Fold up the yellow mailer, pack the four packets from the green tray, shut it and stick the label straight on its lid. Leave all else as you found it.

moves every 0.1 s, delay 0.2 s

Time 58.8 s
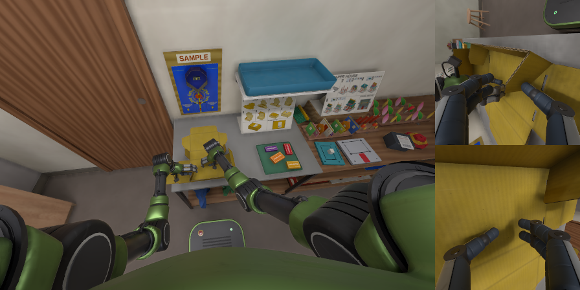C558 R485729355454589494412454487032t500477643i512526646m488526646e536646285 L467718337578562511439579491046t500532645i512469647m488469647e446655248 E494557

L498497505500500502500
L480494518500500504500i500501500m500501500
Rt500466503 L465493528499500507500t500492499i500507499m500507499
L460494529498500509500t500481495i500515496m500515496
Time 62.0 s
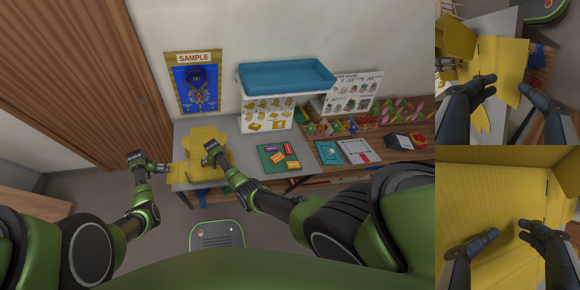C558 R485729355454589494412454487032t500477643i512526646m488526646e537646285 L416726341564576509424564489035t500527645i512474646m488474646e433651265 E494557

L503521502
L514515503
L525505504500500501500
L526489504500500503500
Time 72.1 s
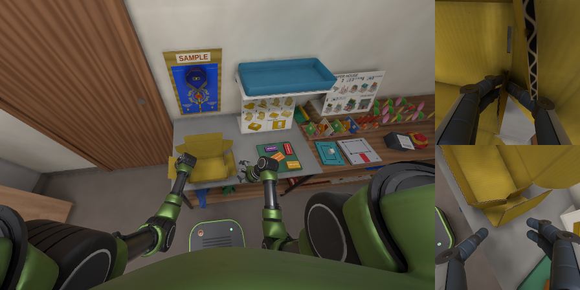C558 R538707336464577553526454585065t500458646i512540647m488540647e556655236 L454728351513594533402517491000t500503643i512490647m488491646e450655251 E494557

Lt500482491i500531478
hold
hold
R500499499
hold
R500499499
hold
Lt500482492i500532478
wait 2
R493510498497499501500
R485519497494499502500
R475524495493502504500
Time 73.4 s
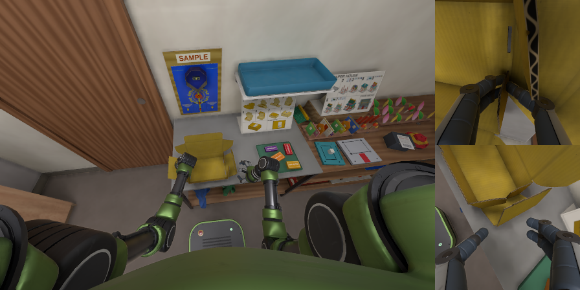C558 R538707336464577553526454585065t500458646i512540647m488540647e556655236 L454728351513594533402517491000t500504643i512491647m488491646e450655251 E494557

R468520495495506505500 Li500532477
R467512495500509504500
R471504497504510502500t500504500m500496500
R480500499507509500500t500512500m500488500
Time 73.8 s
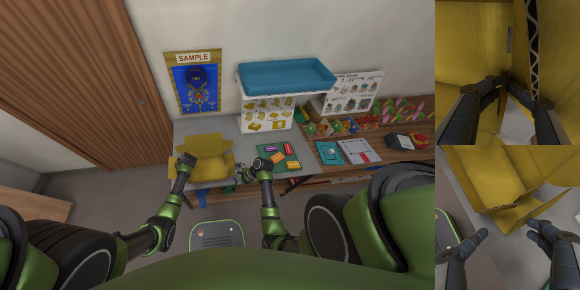C558 R528715334463579549532461586065t500458646i512540647m488540647e557655236 L454728351513594533402517491000t500504643i512491647m488491646e449655251 E494557

R487500501509506499500t500512500m500488500
R491500503509504498500t500504499i500494499m500497499
R492501503509503498500i500495499m500500499
R492501504509503497500t500503499i500490499m500495499
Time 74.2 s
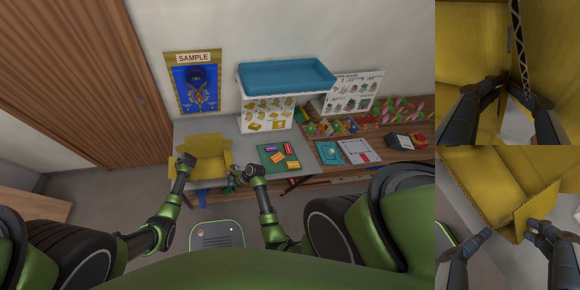C558 R522715334469574560540453579050t500468646i512539647m488532647e560654231 L454728351513594533402517491000t500504643i512491647m488491646e450655251 E494557

R491501503509503497500 Li500532476
R490500502506499496500i500494500
R489499502503495494500t500504500i500496500m500496500
R488499501499489491500i500497500m500495500
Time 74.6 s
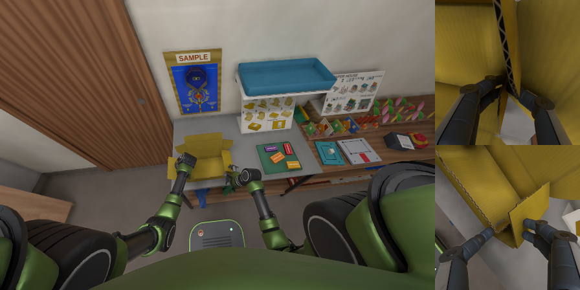C558 R520715335473569567540444573044t500469645i512531646m488530646e562653228 L454728351513594533402517491000t500504644i512491647m488491645e449655252 E494557

R487499500497485489500t500504500m500495500
R487499500495483488500t500504499i500498500
R487501499494482487500i500498500
R488502499494482486500
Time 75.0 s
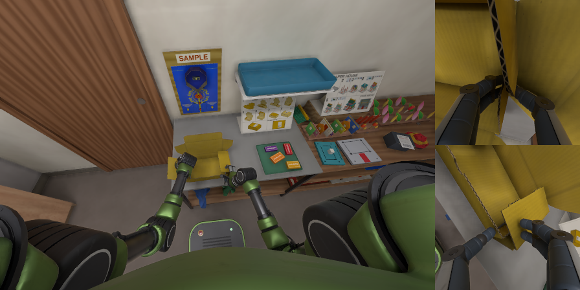C558 R516715335472573562520441578039t500473645i512528646m488529646e562654233 L454728351513594533402517491000t500504644i512491647m488491645e449655252 E494557

R490503499494482486500t500502500
R494504500495482486500
R497505502495482486500 Li500533475
R501507503496481486500
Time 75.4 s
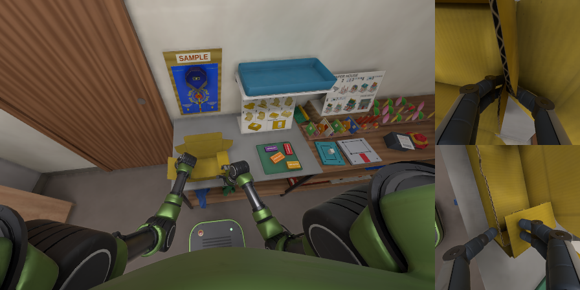C558 R512716334472581551492445583035t500475644i512526646m488527646e560656242 L454728351513594533402517491000t500504644i512491646m488491645e450655251 E494557

R504508504496481487500
R506508503497480489500t500499500i500501500m500500501
R507507503497479490500t500496501i500502501m500501501
R508508502497479491500t500495501m500502502
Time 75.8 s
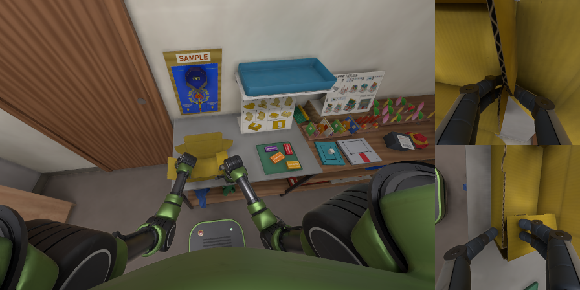C558 R513717336475587543467450580034t500475644i512526646m488526645e558656248 L454728351513594533402517491000t500504644i512491646m488491645e450655252 E494557

R508507503497478492500i500502501m500502502
R508507502498478493500
R508507503498478493500m500498502
R507507503498478493500m500497502
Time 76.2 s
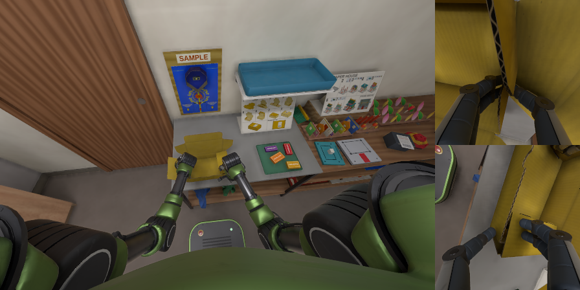C558 R515717336473590536442456568042t500471645i512528647m488532646e557656251 L454728352513594533402517491000t500504644i512491646m488491645e450655252 E494557

R507506504497478492500m500495502
R506506505497478492500
R505507506497478492500m500493501
R505507507498478492500t500503500i500496499m500496500
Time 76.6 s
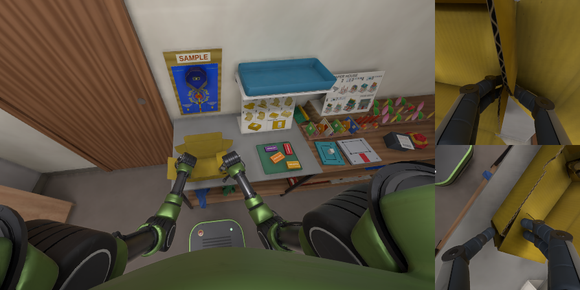C558 R517717337471592528422461549045t500470645i512531647m488534647e556656253 L454728352513594533402517491000t500504644i512491646m488491645e450655252 E494557

R504507508497478492500t500508499i500493499m500495500
R503507508497478492500m500495500
R503507508496478492500
R503508508496477492500m500496500
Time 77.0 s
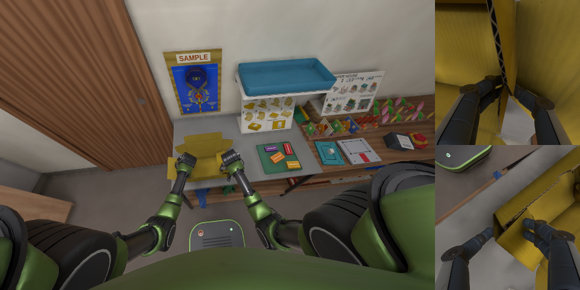C558 R518717339472594520409467525045t500471645i512534647m488533646e554656256 L454728352513594533402517491000t500504644i512491646m488491645e450655252 E494557

R503508508495478492500
R501508508495480493500
R498507507495482495500
R490507506495487498500m500495500
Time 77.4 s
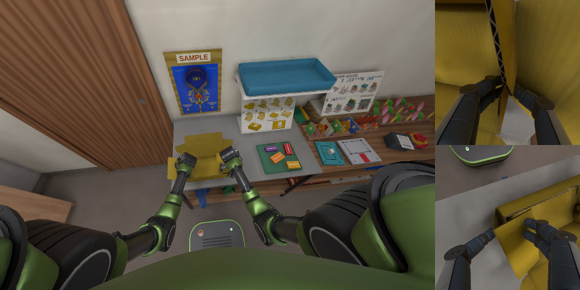C558 R519717342474596508404474499043t500475645i512536647m488533646e552655260 L454728352513594533402517491000t500504644i512491646m488491646e450655252 E494557

R483508505495493501500t500503499i500488498
R482512504496497498500t500505499m500496501
R485515503498499494500t500505499i500494499m500498500
R490514501500500492500t500507498i500498500
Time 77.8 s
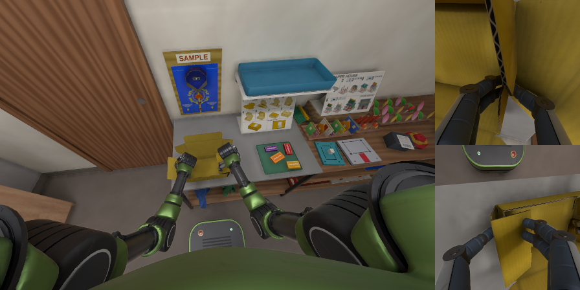C558 R515718344473596498405473487040t500472645i512529646m488529646e549654265 L453728351513594533402517491000t500504644i512491646m488492645e449655252 E494557

R494514500501500493500i500499501
R498515499501500493500t500510498i500496500m500498500
R500517499501500493500t500508499i500496500m500499500
R502519500500500493500m500499501
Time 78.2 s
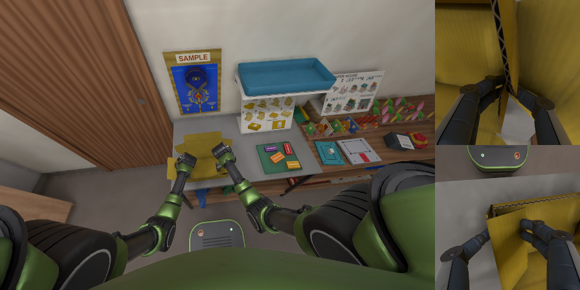C558 R513720345482598498403481486044t500469645i512529645m488529645e546653269 L453728352513594533402517491000t500505644i512491646m488492645e449655252 E494557

R503520500500500493500
R505520499500500493500
R506519499
R507515499m500495500 Lt500473482i500523488m500523488
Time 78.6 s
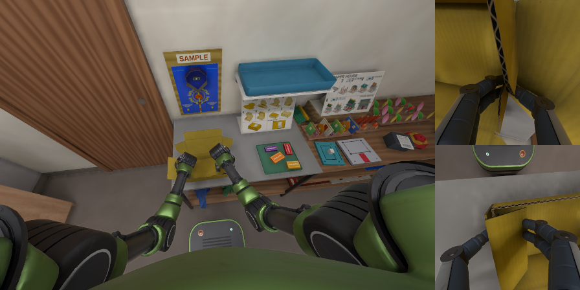C558 R514723345487599499402487486045t500471645i512532645m488533646e546653270 L454728352513593533402517491000t500505644i512492646m488491646e450655252 E494557

R508515499
R508515499500501496500
R508516499500501495500 Lt500476484i500526486m500525487
R507517498500501493500
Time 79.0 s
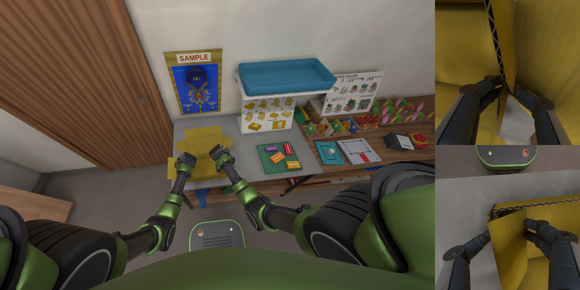C558 R515724346488599499402488485044t500474644i512535645m488535646e546653270 L454728352513593533402517491000t500503643i512490647m488490646e450655253 E494557

R507518498500501492500
R506519498
R506519498500501493500
hold
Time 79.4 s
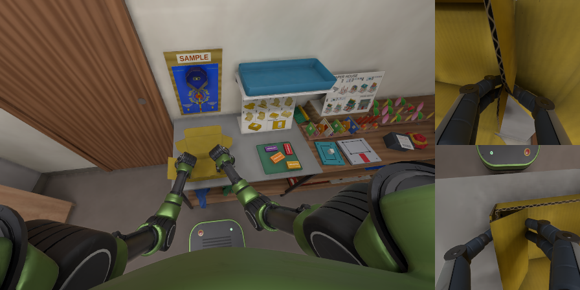C558 R515724346491600499402491485044t500476644i512536645m488536645e546653271 L454728352514593533402517491000t500503643i512490647m488490646e450655253 E494557

Ri500491501 Lt500475484i500525487m500524488
hold
Rt500501500m500497500
Rt500502500i500494500m500496500
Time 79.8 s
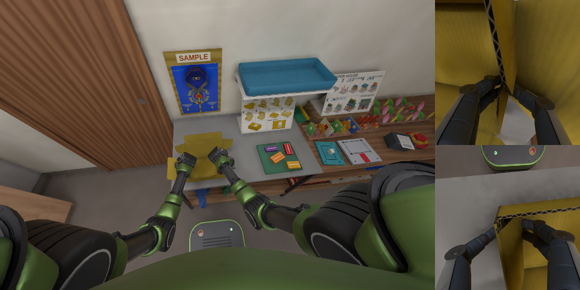C558 R516729344495600499401495486037t500476644i512530646m488531646e544652270 L454728351513594532402517491000t500503642i512490647m488490646e450655251 E494557

Rt500503499i500493499
Rt500503499i500493499m500495499
R501500500500500500500t500505499i500490499m500493499 L501500500500500500500
Rt500505499m500492499
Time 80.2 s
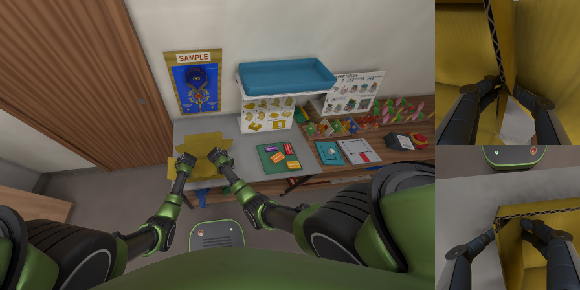C558 R516729344496600499401496486033t500479643i512528646m488529646e544652270 L454728351514594532402517491000t500503642i512490647m488490646e450655251 E494557

Rt500506499i500490498m500492499 L500500500
R501500499t500507498i500490498m500492499
Rt500509498i500489498
Rt500509497i500488497m500491498
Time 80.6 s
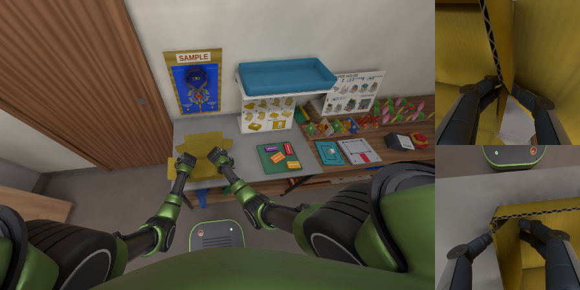C558 R516728344496600499401496486027t500481643i512525646m488526646e544652270 L454728351514594532402517491000t500503642i512490647m488490646e450655250 E494557

Rt500510497i500488497m500491498
Rt500511496i500487496m500490497
R501500499t500512496i500486496m500490497 L501502499
R503501498t500513495i500486496m500489497 L502503497499500501500
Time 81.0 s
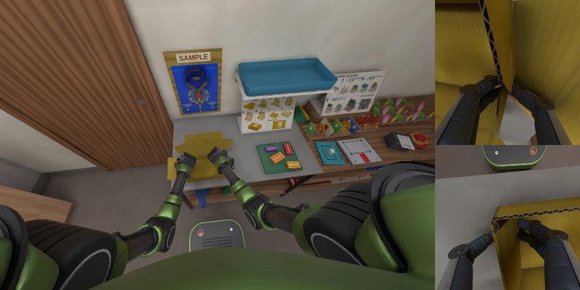C558 R516729344496600499401496486025t500482643i512523646m488524646e544652270 L454728351514594532402517491000t500503642i512490647m488490646e450655250 E494557

R505502498t500513495i500485496m500489497 L502504496498500501500
Rt500514495i500484496m500488497
Ri500483495m500487496
Rt500513495i500482494m500486496
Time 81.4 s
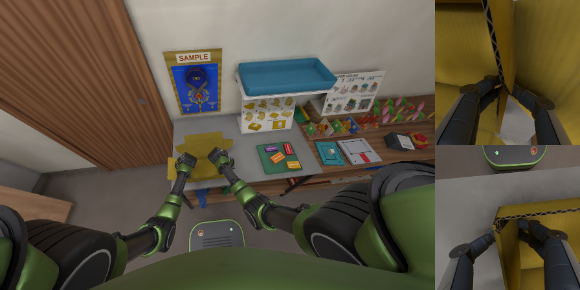C558 R517729344496600499401496486021t500485642i512523646m488523646e545653269 L454728350513594532402517491000t500503642i512490647m488490646e450655251 E494557

Rt500514495i500482494m500485496
Rt500514494i500481493m500485495
R500500499t500515494i500481493m500485495
Rt500515494i500481493m500485495 L500504497
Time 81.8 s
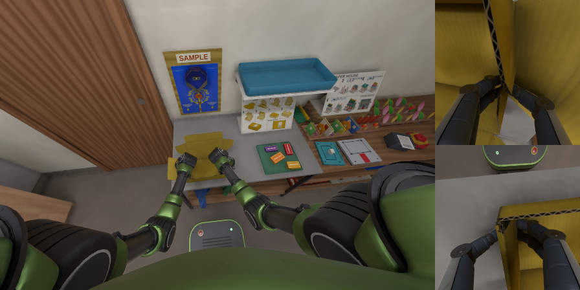C558 R517729344496600499401496486017t500487642i512520646m488521646e545653269 L454728350513594532402517491000t500503642i512490647m488490646e450655251 E494557

hold
hold
hold
hold
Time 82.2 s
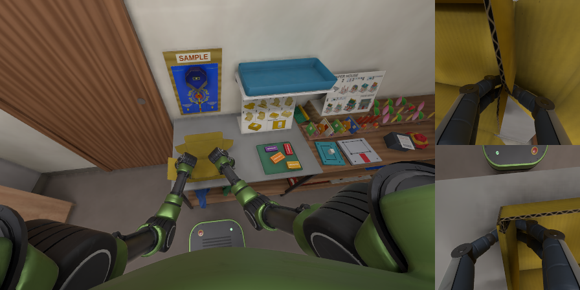C558 R517729344496600499401496486015t500487642i512519646m488520646e545653269 L454728350513594532402517491000t500503642i512490647m488490646e450655251 E494557

R500501499
hold
R500502499
R500503499t500517493i500480492m500483494
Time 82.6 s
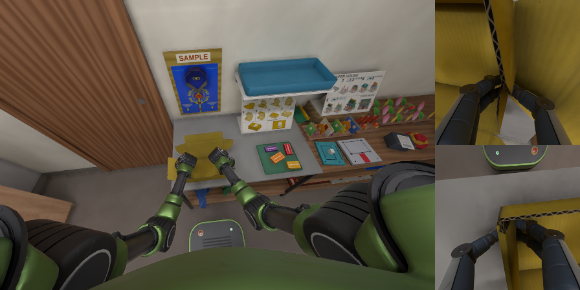C558 R517729344496600499401496486015t500487642i512519646m488519646e545653270 L454728350513594532402517491000t500503642i512490647m488490646e450655251 E494557

R499503499500500500500t500520490i500477490m500481492
Rt500521489i500476489m500480491
Rt500521489m500480491
R499502499500500500500t500520490
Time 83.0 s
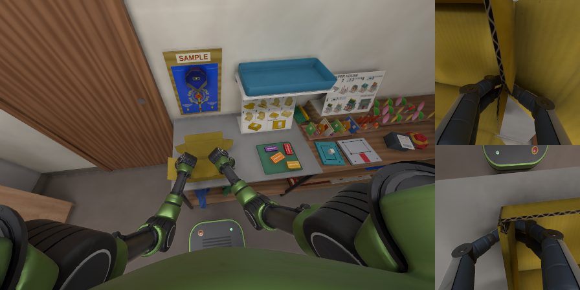C558 R517730344496600499401496486011t500489641i512517646m488517645e545653270 L454728351513594532402517491000t500503642i512490647m488490646e450655251 E494557

Rm500482492
hold
R498501500
Lt500481488i500520490m500519491
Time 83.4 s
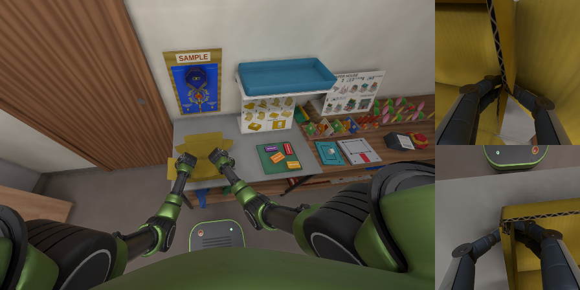C558 R517730344497600499401497486009t500490640i512516646m488516645e545653270 L454728350513594532402517491000t500503642i512490647m488490646e450655251 E494557

L502503497t500493497i500507498m500507498
L504501497499499500500t500501500i500499500m500499500
Rt500518492i500478489 L505498498t500502500i500498500m500498500
L505494499498500500500t500500499i500501500m500500499
L504486500496500499500t500501500i500501499m500499500
L503476501492500498500t500506500i500496499m500494500
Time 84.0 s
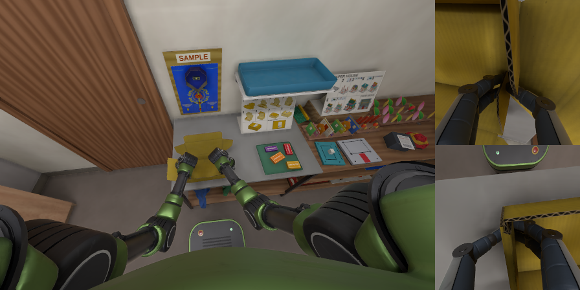C558 R517730344497600499401497486008t500491640i512516645m488516645e545653270 L455728350513594531402517490001t500505643i512486648m488489646e450655251 E494557

L502465501486500496500t500511501i500495498
Rt500517493i500476489m500480491 L502456502482501495500t500513502
Rt500513495i500478490m500482492 L507456504482501492500t500508502i500498499
Rt500510497i500480491m500484493 L513462506486501488500t500503501
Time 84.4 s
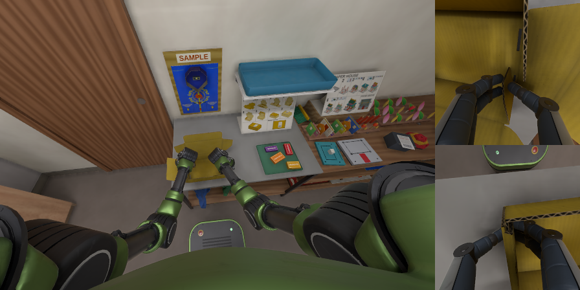C558 R517730344496600499401496486007t500492640i512516645m488516645e545652270 L456718350516597520402518488012t500513644i512483647m488485646e451653258 E494557

Rt500513495i500478489m500482492 L522473507492501483500i500501500
Rt500516493i500475488m500479491 L530482508498501480500
L537488509502500478500
Rt500517492 L540491509503500477500
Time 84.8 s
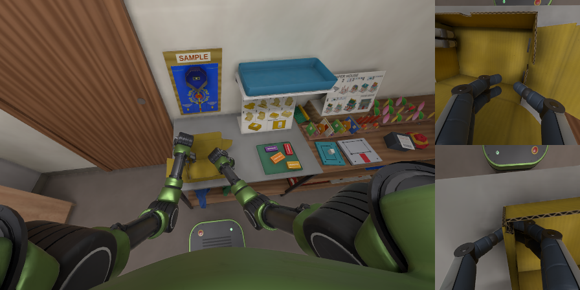C558 R517730344497600499401496486006t500492641i512515646m488516645e545653269 L464705352535594505407535486018t500518645i512483646m488483646e451651266 E494557

Rm500479490 L543494509504500477500
L545496510504500477500
L549499510504500477500
L552501510503500477500
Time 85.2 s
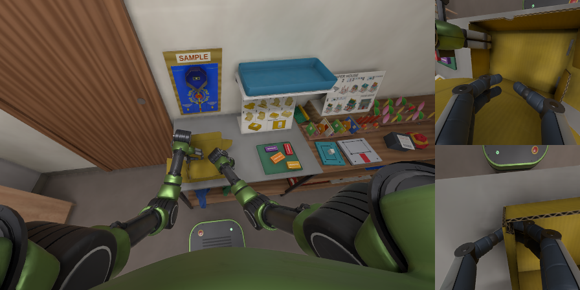C558 R517730344497600499401496486005t500493641i512515646m488515645e545653270 L480703356560580509421560488018t500518645i512483646m488483646e451650268 E494557

L554503509503500477500
L555505509503500479500
Rt500516493i500475487 L556509509503500485500
L554512508502499491500
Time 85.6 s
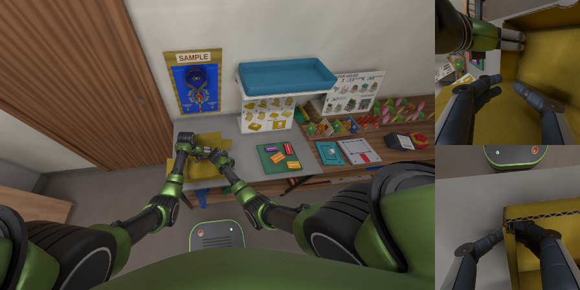C558 R517730344497600499401496486005t500493641i512515646m488515645e545653269 L499703360579560511441580491018t500518645i512483646m488483646e453649270 E494557

L540515505
R500501499 L522516502
R500502499 L506516500
R500504499 L498515499
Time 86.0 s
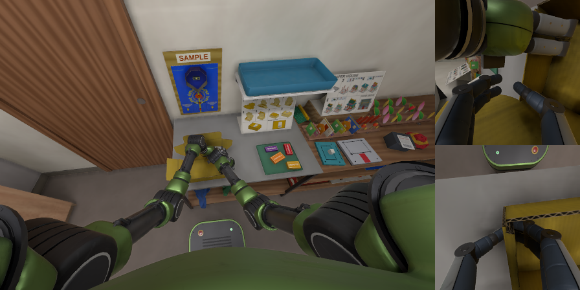C558 R517730344496600499401496486005t500493641i512515646m488515645e544653269 L514707363584553513448585492018t500518645i512483646m488483646e457647275 E494557

R500505499 L496515498t500504502
R500506499 L496514498
R500508499 L497512498t500513505
R500510499 L498511498t500518506
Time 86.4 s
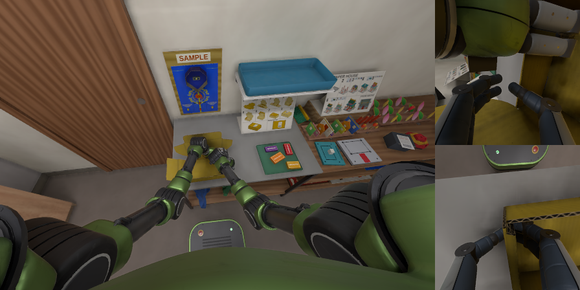C558 R517731345496600500401497486003t500493641i512513645m488513644e545652271 L514712364584553513448585492006t500506641i512483646m488483646e457647277 E494557

R500510499 L499510498t500522508
R500511499t500520488i500480491m500483492 L499510499t500525508
Lt500529509
Lt500532509
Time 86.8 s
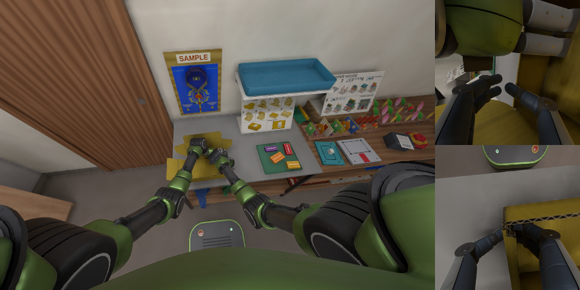C558 R517731346496600500401496486003t500493641i512512644m488513644e544652272 L514712365584553513448585493004t500504640i512483646m488483646e457647278 E494557

Lt500535509
Lt500537509
Lt500540508
Lt500541508
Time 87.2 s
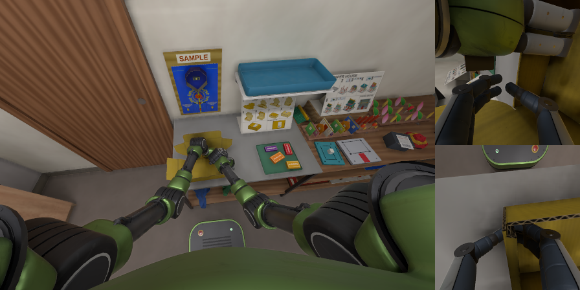C558 R517731346496600500401496486003t500493640i512512644m488513644e544652273 L514712365584553513448585493006t500506641i512483646m488483646e457647278 E494557

Lt500543507
Lt500543507
hold
hold
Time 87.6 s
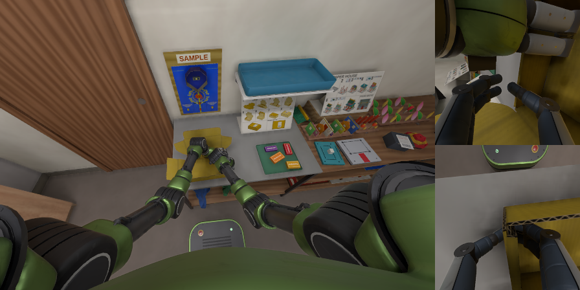C558 R517731346496600500401496486003t500493640i512512644m488513644e544652273 L514711365584553513448585493009t500509642i512483646m488483646e457647278 E494557

hold
hold
R500508499 L498515498
R500507499t500514494i500484494m500487495 L497515499
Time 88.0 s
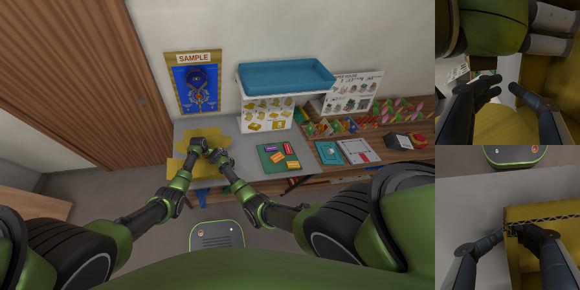C558 R517731346496600500401496486003t500493640i512512644m488513644e544652273 L514711365584553513448585493009t500510643i512483646m488483646e457647278 E494557

R500505499t500509497i500489496m500491497 L496516499
R500503499t500505500i500492498m500495499 L494516499
R500502499t500502501i500494499m500496499 L494516499499499501500
R500502499t500501501i500496499m500498499
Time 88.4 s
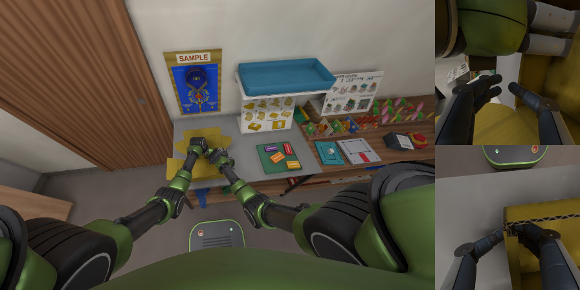C558 R517731346496600500401496486004t500492641i512513645m488514645e544652272 L513711365584552513448585493009t500509643i512483646m488483646e457647278 E494557

R500502499t500500501i500496499m500498499 L496510499
Ri500498499m500499499 L498502499
Rt500501500m500500499 L496494498
Rt500500499i500499500m500501500 L489488497
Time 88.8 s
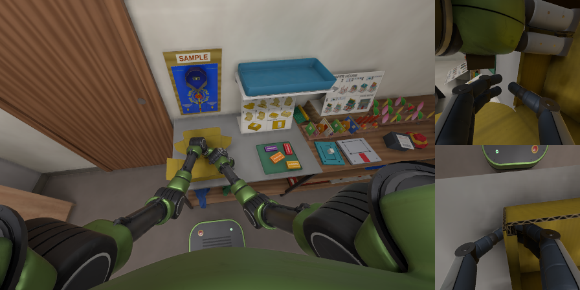C558 R517731345496600500401496486006t500491643i512513645m488515645e544652272 L513711365584552514448585492011t500511644i512483646m488483646e456647277 E494557

L470489494
Ri500500501 L452490490499501502500t500529499i500496500m500496500
Rt500501500i500499501m500500501 L443484488500500503500t500503497i500487500m500487500
Ri500500501m500501501 L442479485500500505500t500487497i500487500m500486500
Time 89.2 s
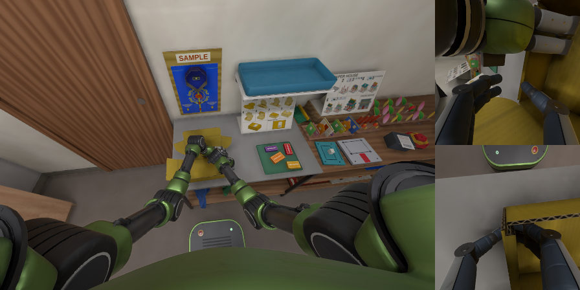C558 R517731344496600499401496486007t500490642i512513645m488515645e544652270 L507707362583553513447585491045t500545649i512483646m488483646e453649272 E494557

L444476484499500507500t500483498
L445476484499501507500t500487498i500495500
Rt500502500 L445479484499501507500t500493499
L443484483499500506500
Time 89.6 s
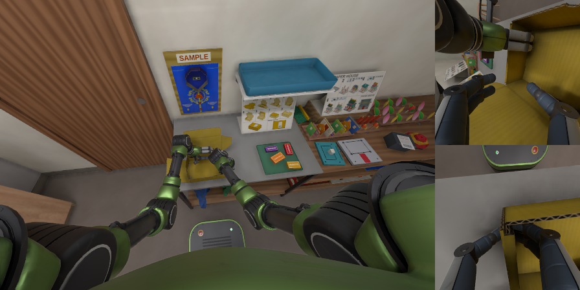C558 R517731344496600499401496486007t500490643i512513645m488515645e545652270 L487699358580559513442581490049t500537646i512471646m488470646e448651265 E494557

L442491481499500505500
Rm500500501 L442496480499500505500
L442501479499500504500
L441504479499500503500
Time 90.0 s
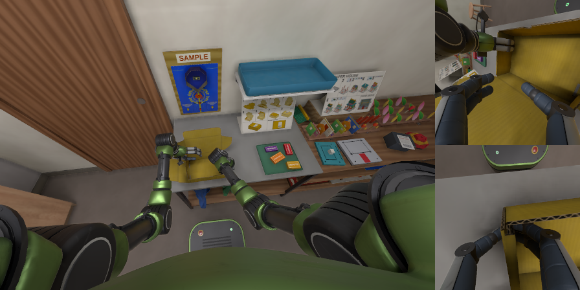C558 R517731344496600499401496486007t500490643i512513645m488515645e545652270 L466694351576564512437577490046t500532645i512469646m488469646e444653260 E494557

Rt500502499 L441506479499500503500
L441508479
L442510479499500503500
L443512480
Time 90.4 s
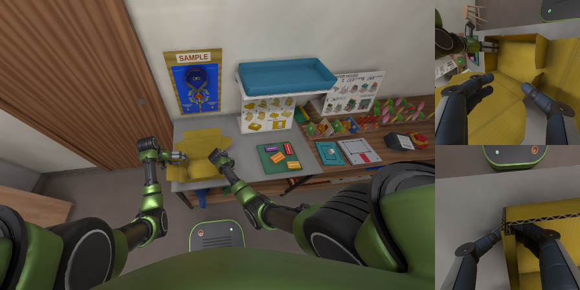C558 R517731344496600500401496486007t500490643i512513645m488515645e545652270 L442696343573567512434574489046t500532645i512469646m488469646e441653257 E494557

L446518481
Ri500500501 L449527483
L454534484500500500500
L461539486501500499500
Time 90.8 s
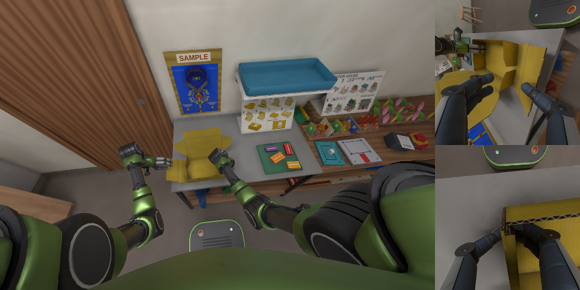C558 R517731344496600500401496486007t500490643i512513645m488515645e545652270 L424701337572568512433573488046t500532645i512469646m488469646e436653257 E494557

L482543490501500498500
L504544494501500497500
L519538497
Rt500503499 L521528498500500499500
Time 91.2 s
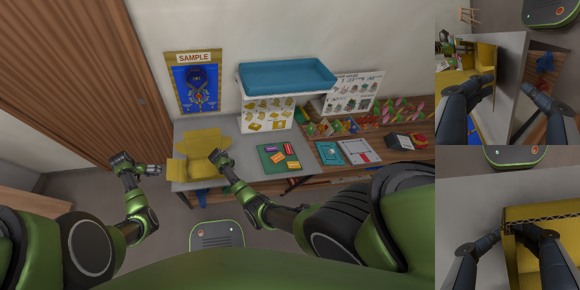C558 R518731344496600499401496486007t500490643i512513646m488514646e545652270 L412716332574566512435575489046t500532645i512469646m488469646e433652258 E494557

L515516499
hold
hold
hold
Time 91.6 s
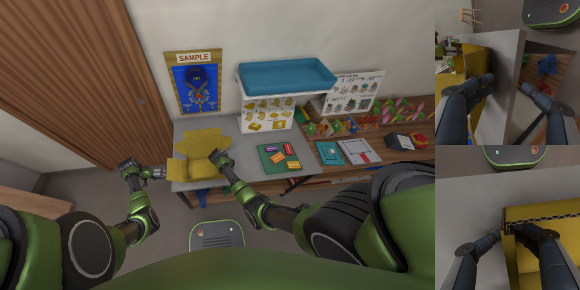C558 R517731344496600499401496486007t500490643i512513646m488514646e545652270 L418725332575565512436576489046t500532645i512469646m488469646e434652258 E494557

hold
hold
L501499499
L501498498
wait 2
